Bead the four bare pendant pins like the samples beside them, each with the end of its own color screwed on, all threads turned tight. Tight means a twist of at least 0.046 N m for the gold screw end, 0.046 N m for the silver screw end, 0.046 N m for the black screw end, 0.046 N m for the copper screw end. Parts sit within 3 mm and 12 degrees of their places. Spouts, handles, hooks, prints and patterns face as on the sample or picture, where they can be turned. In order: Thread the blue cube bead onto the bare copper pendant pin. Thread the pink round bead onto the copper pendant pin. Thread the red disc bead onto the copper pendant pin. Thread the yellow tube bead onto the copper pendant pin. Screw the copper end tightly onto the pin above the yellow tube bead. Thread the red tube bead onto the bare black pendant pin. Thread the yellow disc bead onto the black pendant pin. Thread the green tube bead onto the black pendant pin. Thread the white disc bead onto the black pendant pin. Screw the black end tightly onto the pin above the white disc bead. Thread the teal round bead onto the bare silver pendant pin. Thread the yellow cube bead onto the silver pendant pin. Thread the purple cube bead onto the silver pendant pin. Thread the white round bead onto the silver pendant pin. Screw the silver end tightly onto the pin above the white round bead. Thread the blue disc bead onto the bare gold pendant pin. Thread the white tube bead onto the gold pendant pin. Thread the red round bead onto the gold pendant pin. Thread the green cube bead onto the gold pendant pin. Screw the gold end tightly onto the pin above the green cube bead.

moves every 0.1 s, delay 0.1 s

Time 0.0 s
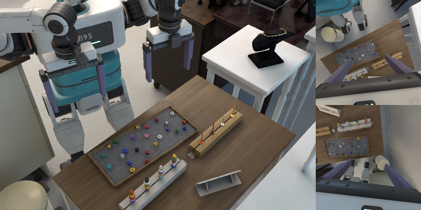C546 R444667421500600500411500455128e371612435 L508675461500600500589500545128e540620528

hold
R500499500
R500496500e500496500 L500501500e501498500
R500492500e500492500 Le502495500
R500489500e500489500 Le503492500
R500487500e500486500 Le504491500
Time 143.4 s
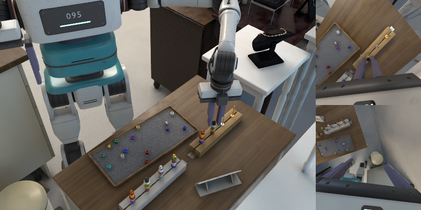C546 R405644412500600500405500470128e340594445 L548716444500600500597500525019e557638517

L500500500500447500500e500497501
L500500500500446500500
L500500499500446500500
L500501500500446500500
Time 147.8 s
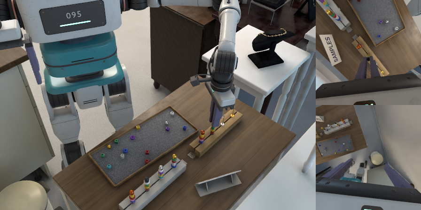C546 R405644412500600500405500470128e340594445 L548716444500600500494500600012e557638517

L499501500501554501500e500500500
L499500500500554500500
L499500500500554500500
L499501500500554500510e499498498
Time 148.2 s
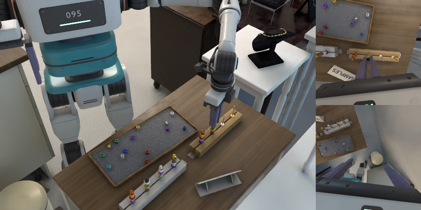C546 R405644412500600500405500470128e340593445 L548716443500600500570500572012e557638517

L499501500500554500507
L500500500500551500500
L500500500501531500500
L500500500500510500500
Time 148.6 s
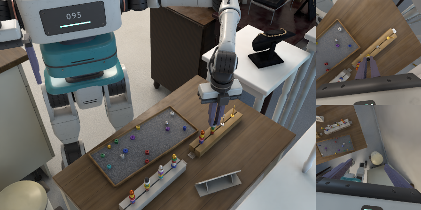C546 R405644412500600500405500470128e340594445 L548716443500600500599500512019e557638517

hold
L500501501500500500500
hold
L500500500
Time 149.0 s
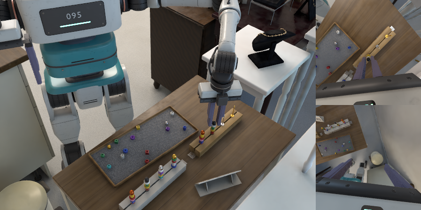C546 R405644412500600500405500470128e340594445 L548716444500600500599500510019e557638517

hold
hold
L500500500500477500500
L500500500500454500500
L500500500500446500500
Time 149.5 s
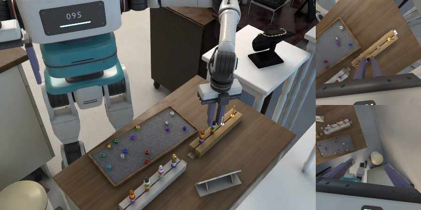C546 R405644412500600500405500470128e340594445 L548716444500600500590500543019e557638517

L500500500500446500500e500498500
L500500500500446500500
L500500500500446500500
L500500500500446500500e500498501
